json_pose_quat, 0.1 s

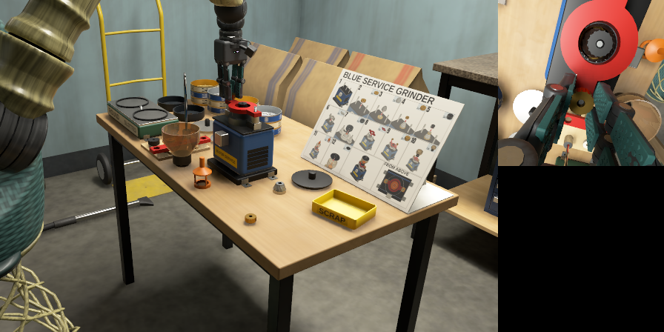R 751 -33 223, 0 -1 -100, -99 14 0, 23. Base. Camera -153 -1059 611, 63 66 -41, 73 -68 2
{"arm": {"position": [0.751, -0.033, 0.223], "rotation": [0.003, 0.655, -0.755, 0.005], "gripper": 0.023}, "base": [0.000, 0.000, 0.000]}

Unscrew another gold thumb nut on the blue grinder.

{"arm": {"rotation": [0.000, 0.826, -0.564, 0.000], "gripper": 0.020}}
